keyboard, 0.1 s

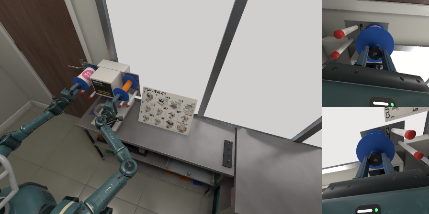R -256 762 711, 32 0 95, 1 100 -1, 34. L -552 762 810, 31 -1 95, 16 -99 -6, 36. Base. Camera 1077, 2 76 64, 100 -3 0

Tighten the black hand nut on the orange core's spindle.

R> i4 j10 x34 L> i3 j11 x35
